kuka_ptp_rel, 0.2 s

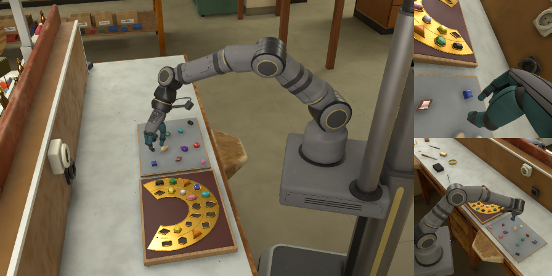R joints -22 40 -27 79 58 59 -89, 569 126 51, -2 -4 -100, 45 89 -4, 13, tips 13 21 104, 13 57 105, 5 37 62. Torso joints 533. Base. Camera 155 1106 808, 20 -79 -57, -97 -23 -3

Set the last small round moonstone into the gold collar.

PTP_REL {A1 2.95, A2 2.46, A3 0.16, A4 -2.04, A5 2.28, A6 -1.87, A7 1.10}
GRIP(13.5)
